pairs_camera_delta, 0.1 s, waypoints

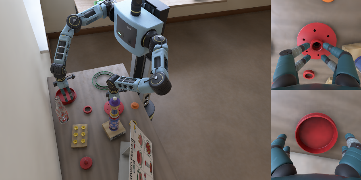R -479 13 1370, -9 63 77, 57 67 -48, 112, tips 19 -79 123, 19 79 123, -19 79 123, -19 -79 123. L -146 89 1345, -10 63 77, 36 74 -56, 31, tips 19 25 130, 19 -22 129, -19 -22 129, -19 22 129. Base. Camera 1162, 10 -63 -77

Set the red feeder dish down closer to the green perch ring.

R: position x=-3 y=+20 z=+22 rotation rx=-0.2 ry=-0.2 rz=+0.1 thumb thumb_x=+0 thumb_y=+0 thumb_z=-1 index index_x=+0 index_y=+0 index_z=+0 middle middle_x=+0 middle_y=+0 middle_z=+0 ring ring_x=+0 ring_y=+1 ring_z=+0 | L: position x=+1 y=+17 z=+20 rotation rx=+0.0 ry=-0.1 rz=+0.1 grip=+10 thumb thumb_x=+0 thumb_y=+3 thumb_z=+1 index index_x=+0 index_y=-6 index_z=+1 middle middle_x=+0 middle_y=-6 middle_z=+1 ring ring_x=+0 ring_y=+6 ring_z=+1 | base forward=+1 left=+0 turn_left=+0.0
